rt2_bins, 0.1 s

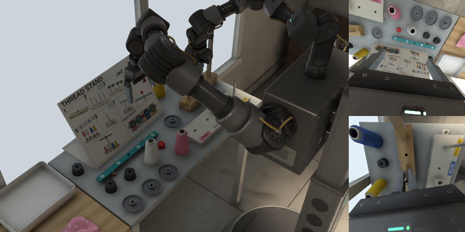R 593 -141 151, 5 -17 -98, -97 -25 -1, 9. L 545 274 319, 0 0 -100, 0 100 0, 110. Camera -303 1138 1309, 46 -57 -68, -78 -63 0

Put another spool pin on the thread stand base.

0 118 129 130 128 128 128 255 128 128 128 128 128 128 0
